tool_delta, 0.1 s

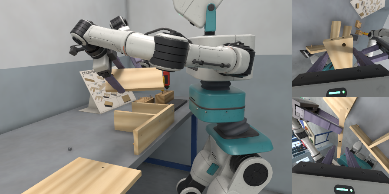R -34 78 1003, 37 68 -64, 2 68 73, 42. L -101 128 931, 34 65 67, -3 -71 70, 100. Base. Camera 420, -1 21 98, 100 3 0

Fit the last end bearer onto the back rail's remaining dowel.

R500495502501499492500 L500500499500500500490 B500500500
